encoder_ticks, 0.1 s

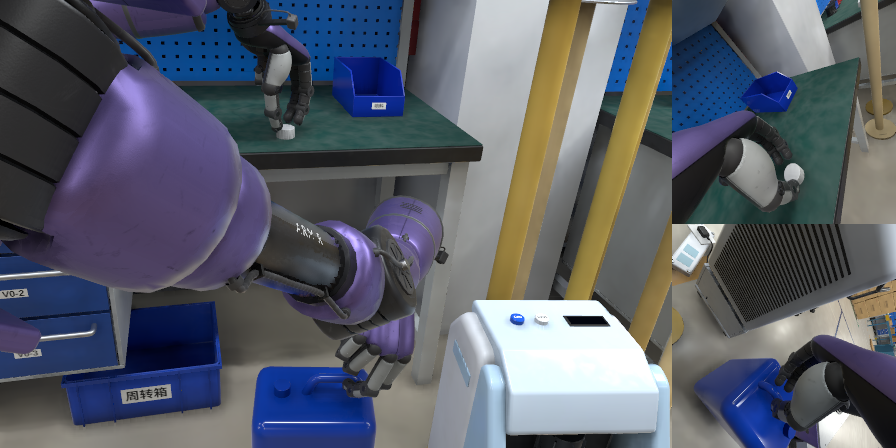R joints 56 6 -39 36 41 -108 145, 766 -241 425, -11 48 -87, -73 -64 -26, 28, tips 27 58 215, 41 112 218, 11 113 218, -17 71 112, -37 69 101. L joints 82 16 -67 72 40 -80 53, 1006 117 845, 0 0 -100, -100 -6 0, 48, tips 27 -47 216, 41 -120 219, 11 -122 218, -17 -70 113, -37 -69 102. Torso joints 335. Camera -83 -648 1249, 78 43 -46, 51 -86 6
2685,2115,1609,2461,2520,815,3693,28,27,58,215,41,112,218,11,113,218,-17,71,112,-37,69,101,2983,2233,1289,2868,2508,1133,2654,48,27,-47,216,41,-120,219,11,-122,218,-17,-70,113,-37,-69,102,335

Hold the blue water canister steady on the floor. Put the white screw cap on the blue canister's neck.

2685,2104,1607,2439,2513,835,3690,40,26,49,217,41,114,219,11,114,219,-17,71,116,-37,69,104,2972,2234,1287,2869,2499,1141,2659,50,26,-41,217,42,-123,220,11,-123,219,-17,-70,116,-37,-69,104,335
